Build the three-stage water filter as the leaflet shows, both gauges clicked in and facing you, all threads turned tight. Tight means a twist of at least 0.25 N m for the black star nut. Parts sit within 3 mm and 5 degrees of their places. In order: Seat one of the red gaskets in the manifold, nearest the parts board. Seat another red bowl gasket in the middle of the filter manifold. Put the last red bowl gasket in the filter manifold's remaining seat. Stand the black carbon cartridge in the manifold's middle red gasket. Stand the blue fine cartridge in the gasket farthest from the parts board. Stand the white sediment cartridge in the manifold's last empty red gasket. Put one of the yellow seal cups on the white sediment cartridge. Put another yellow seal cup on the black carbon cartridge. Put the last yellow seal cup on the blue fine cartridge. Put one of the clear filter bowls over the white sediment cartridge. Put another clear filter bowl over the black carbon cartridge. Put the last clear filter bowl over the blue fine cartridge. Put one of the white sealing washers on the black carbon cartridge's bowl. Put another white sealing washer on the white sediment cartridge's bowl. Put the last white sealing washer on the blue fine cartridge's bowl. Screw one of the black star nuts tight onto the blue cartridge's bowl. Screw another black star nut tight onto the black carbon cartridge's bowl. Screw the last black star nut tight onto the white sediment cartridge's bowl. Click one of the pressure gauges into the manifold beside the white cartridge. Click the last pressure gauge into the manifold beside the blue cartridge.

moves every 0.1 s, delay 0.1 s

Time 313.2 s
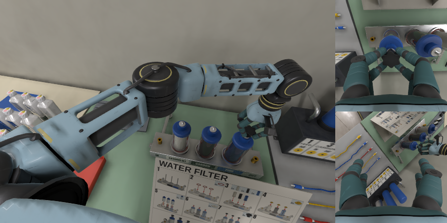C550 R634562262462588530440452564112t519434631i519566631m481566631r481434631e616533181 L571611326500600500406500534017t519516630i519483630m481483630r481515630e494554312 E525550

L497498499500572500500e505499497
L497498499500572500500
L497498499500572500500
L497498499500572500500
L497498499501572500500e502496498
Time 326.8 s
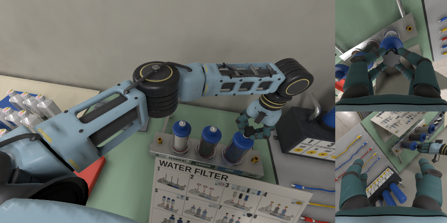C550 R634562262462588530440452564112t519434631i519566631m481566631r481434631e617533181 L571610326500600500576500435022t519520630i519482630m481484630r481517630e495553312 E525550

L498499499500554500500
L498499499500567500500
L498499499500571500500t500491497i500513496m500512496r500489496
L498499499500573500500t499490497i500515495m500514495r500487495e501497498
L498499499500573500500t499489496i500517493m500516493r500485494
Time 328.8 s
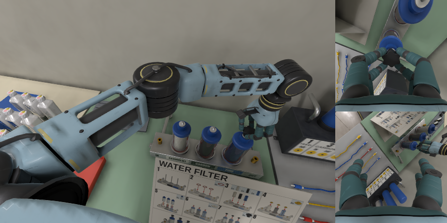C550 R634562262462588530440452564112t519434631i519566631m481566631r481434631e616533181 L571611326500600499484501599019t519518630i519483630m481484630r481515629e495554312 E525550

L496498499501562500500
L496498499501540500500
hold
L496498500500507500500
hold
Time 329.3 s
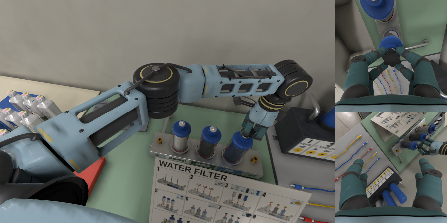C550 R634562262462588530440452564112t519434631i519566631m481566631r481434631e616533181 L571611325500600500546500589018t520517630i519483630m481486629r481515629e494554312 E525550

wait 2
L496498500500501500500t499491497i500516494m500513495
L496498500500500500500t499495498i500510496m500508497r500492497
Lt499503500i500499500m500497500r500502500
L496498500500500500500t499508501i500492501m500489501r500510501
Lt498509501i500491501m500488501r500511501
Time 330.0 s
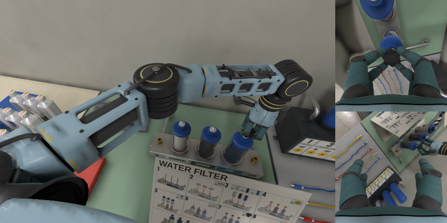C550 R634562262462588530440452564112t519434631i519566631m481566631r481434631e616533181 L571611325500600500546500589021t521519630i519482630m481485629r481517630e495554312 E525550

Lt498508501i500490501m500487502r500510501
Lt498504501i500495501m500490501r500505501
Lt499501501i500499501m500497501r500501501
Lt500499500i500501500m500501500
Lr500499500
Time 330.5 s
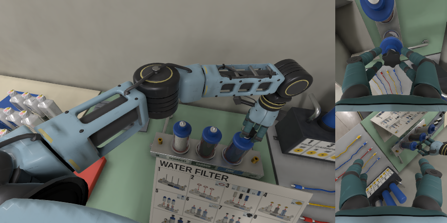C550 R634562262462588530440452564112t519434631i519566631m481566631r481434631e617533181 L571611326500600500547500589038t518527631i519473631m481471631r481527631e495554312 E525550

hold
L498499500
hold
hold
hold
L498493499
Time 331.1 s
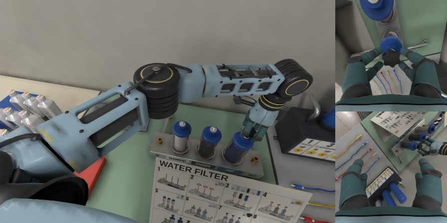C550 R634562262462588530440452564112t519434631i519566631m481566631r481434631e617533181 L571611326500600500546500589036t519526631i519474631m481473631r481526631e495554312 E525550

L497485499t500504500i500496500m500497500r500504500
Re501501502 L494473500500497500500e498484503
L489466502500494500500i500496500m500497500
L479471506500488500500
L469482510500482500500
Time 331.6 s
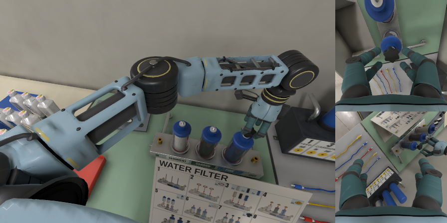C550 R634562262462588530440452564112t519434631i519566631m481566631r481434631e617533182 L570604326500600500544500590042t519530631i519471631m481471631r481529631e494550313 E525550

L461493512500477500500
L457498514500475500500
L457501513500475500500
L457501513499475500500
L458502513499474501500e462501515
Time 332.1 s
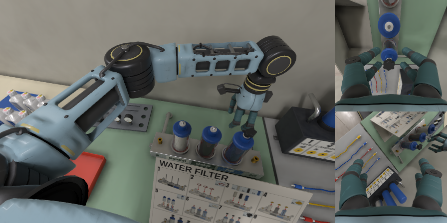C550 R634562262462588530440452564112t519434631i519566631m481566631r481434631e617533181 L558599330500600500520499598044t519530631i519470631m481471631r481530631e479549322 E525550

L457501513499474501500e462499513
L457502513500474501500
L457501513500475500500
L457501514500475500500
L458501514499475500500
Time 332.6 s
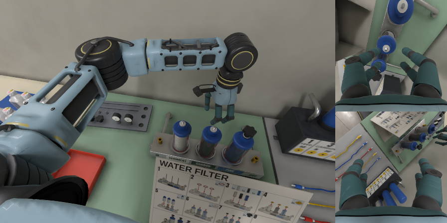C550 R635562262462588530440452564112t519434631i519566631m481566631r481434631e617533181 L540600336500600500480500598044t519530631i519470631m481470631r481530631e463549328 E525550

L458501514499474501500
L458501513500474501500
L458502513500474501500e465500500
L458502513500475500500e463499498
L457502513500475500500
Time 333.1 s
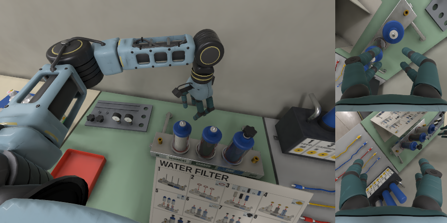C550 R635562262462588530440452564112t519434631i519566631m481566631r481434631e617533181 L523601341500600500447500585044t519530631i519470631m481470631r481530631e447550329 E525550

L457501513500475500500
L457501514500474501500
L458501514499474501500
L458501514499475500500
L458501513500475500500
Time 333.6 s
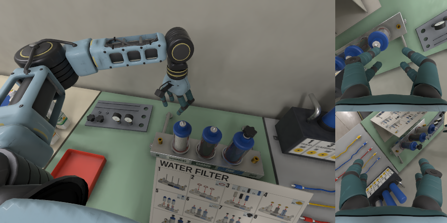C550 R635562262462588530440452564112t519434631i519566631m481566631r481434631e617533181 L506602347500600500420500560044t519530631i519470631m481470631r481530631e432550326 E525550

L458501513500475500500
L458501513500475501500
L458501513500474501500
L458501513500475500500e473498487
L458501513500474500500e474498486
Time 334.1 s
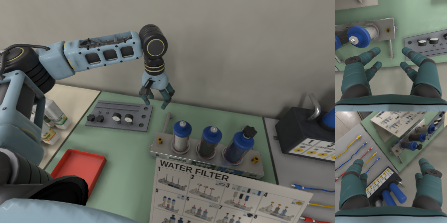C550 R635562262462588530440452564112t519434631i519566631m481566631r481434631e617533181 L490602352500600500404500528044t519530631i519470631m481470631r481530631e419551321 E525550

L458501513500475500500e475498485
L458502513500474500500e477500486
L458501514500475500500e479500485
L458501514500475501500
L458501514500475501500
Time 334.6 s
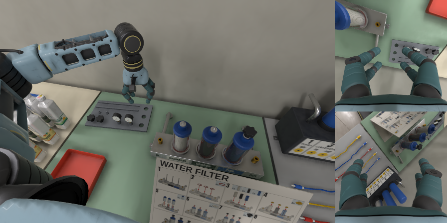C550 R635562262462588530440452564112t519434631i519566631m481566631r481434631e617533181 L473603358501600500400501492044t519530631i519470631m481470631r481530631e409551315 E525550

L458501513500474501500
L459501513501474500500
L459501513501475500500
L458502513500475500500
L458501513500475500500
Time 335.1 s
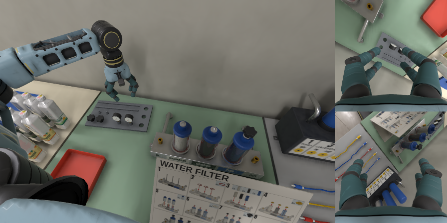C550 R635562262462588530440452564112t519434631i519566631m481566631r481434631e617533181 L456604363500600500409500458044t519530631i519470631m481470631r481530631e402551309 E525550

L458501513500474501500
L459501513500474501500
L459501513500475501500
L459501513501475500500
L458501513501475500500
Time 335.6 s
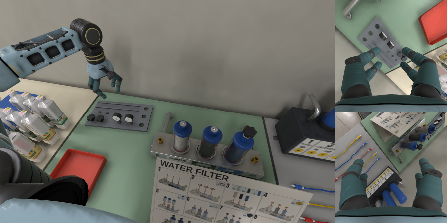C550 R635562262462588530440452564112t519434631i519566631m481566631r481434631e618533182 L441604368500600499428500431044t519530631i519470631m481470631r481530631e398551304 E525550

L458502513501474500500
L459503513500474501500
L459508513500475501500
L459515513500475501500
L460530512501476500500
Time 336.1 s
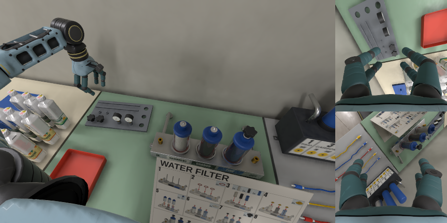C550 R635562262462588530440452564112t519434631i519566631m481566631r481434631e618533182 L423606374500600500460500408044t519530631i519470631m481470631r481530631e397551302 E525550

L464544511501478500500
L471557508501482501500
L480566506500488501500e510511511
L488571503501493501500
L494572501
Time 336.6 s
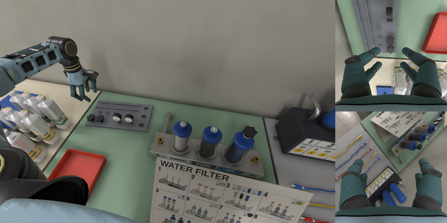C550 R635562262462588530440452564112t519434631i519566631m481566631r481434631e618533182 L410621378500600499487500401044t519530631i519470631m481470631r481530631e398555304 E525550

L497569499501499500500
L500564498
L500552499
L501539499
L501523499
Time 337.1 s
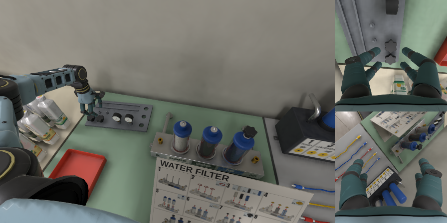C550 R635562262462588530440452564112t519434631i519566631m481566631r481434631e618533181 L408650379500600499491499400044t519530631i519470631m481470631r481530631e405563310 E525550

hold
hold
hold
hold
hold
hold
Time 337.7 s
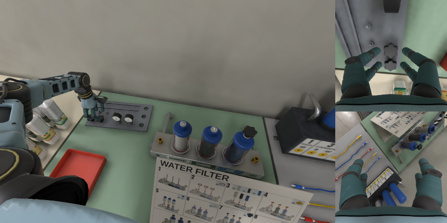C550 R635562262462588530440452564112t519434631i519566631m481566631r481434631e618533182 L408656379500600500491500400044t519530631i519470631m481470631r481530631e407565311 E525550

hold
L501499499
hold
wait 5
L500506499
L500512499500501500500
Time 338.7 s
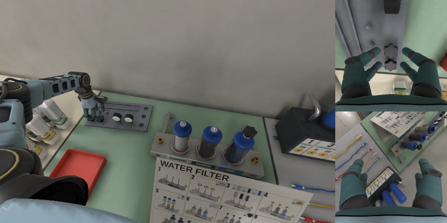C550 R635562262462588530440452564112t519434631i519566631m481566631r481434631e618533181 L408656379500600500491500400044t519530631i519470631m481470631r481530631e407565311 E525550

L501519499
L500521499
L500519500
L500515499
L500509499
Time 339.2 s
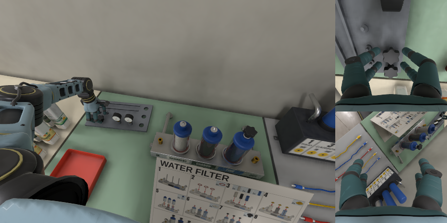C550 R635562262462588530440452564112t519434631i519566631m481566631r481434631e618533181 L408663379500600500490500401044t519530631i519470631m481470631r481530631e411569313 E525550

hold
hold
Lt500494500i500506500m500506500r500494500
Lt500488500i500512500m500512500r500488500
Lt500488500i500512500m500512500r500488500
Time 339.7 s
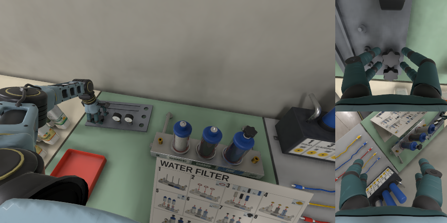C550 R635562262462588530440452564112t519434631i519566631m481566631r481434631e618533181 L408665379500600500490500401039t519527631i519472631m481473631r481527631e412571313 E525550

Lt500489500i500511500m500511500r500489500
Lt500497499i500505498m500505498r500495498
Lt500494497i500511495m500512495r500489495
Lt500490495i500517492m500519492r500482492
Li500517493
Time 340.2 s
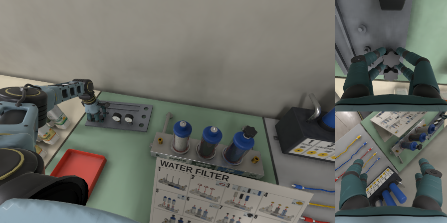C550 R635562262462588530440452564112t519434631i519566631m481566631r481434631e618533181 L408665379500600500490500401019t519517630i519482630m481482630r481518630e412571313 E525550

hold
hold
L500493499
L500485499
L499474499
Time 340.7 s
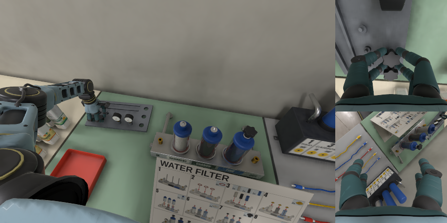C550 R635562262462588530440452564112t519434631i519566631m481566631r481434631e618533181 L409664379500600500490500401017t519516630i519484630m481484630r481517630e412571313 E525550

L499463499e483477494
L499450499e479472490
L500439499e478470488
L500432498
L500428498
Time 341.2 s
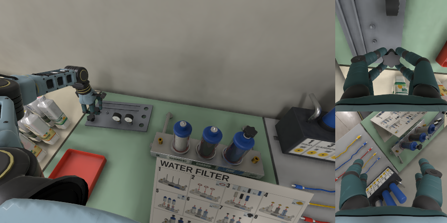C550 R635562262462588530440452564112t519434631i519566631m481566631r481434631e618533181 L408647379500600500490500401017t519516630i519484630m481484630r481517630e405562310 E525550

L500426498
L501426498
L506427497500499500500
L513429494500497500500
L525434490499495500500
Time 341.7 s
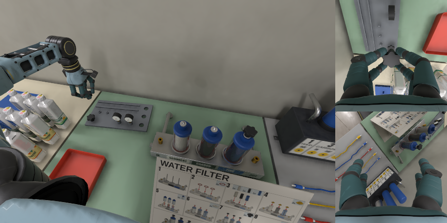C550 R635562262462588530440452564112t519434631i519566631m481566631r481434631e618533182 L410617379500600501490501400017t519516630i519484630m481484630r481517630e398553304 E525550

L536441485499493500500
L548454481499490500500
L557466478499488500500
L564479476499487500500
L567489474499487500500
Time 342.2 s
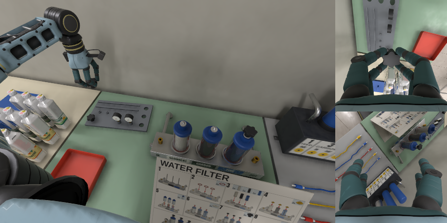C550 R635562262462588530440452564112t519434631i519566631m481566631r481434631e618533182 L426597373500600501502501400017t519516630i519484630m481484630r481517630e396550302 E525550

L569496473500486499500e512497513
Re501500501 L569499473500486499500e515496515
L569500473500486499500e518496519
L569500473499486499500e523497522
L570500473499486499500
